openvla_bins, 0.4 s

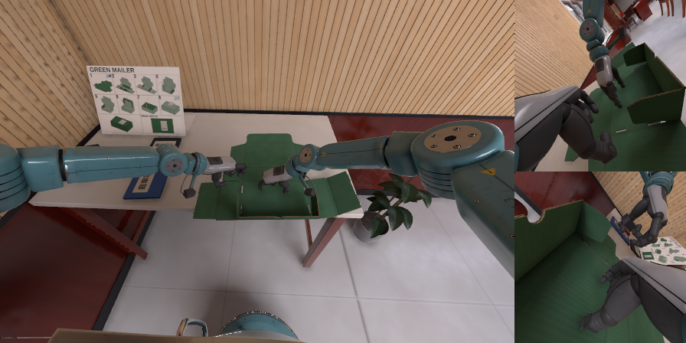R 57 67 690, 2 55 84, -99 -13 11, 50, tips 13 2 124, 15 90 125, 6 43 72. L -82 30 635, 21 53 82, -86 50 -11, 25, tips 17 -19 106, 16 -75 107, 6 -43 75. Base. Head 3 49. Camera 1359, 0 -66 -75

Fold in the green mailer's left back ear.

128 128 128 128 128 128 132 128 128 128 128 128 128 128 128 128 97 99 189 125 86 102 68 128 128 128 128 128 128 128 128 128 128 128 128 128 128
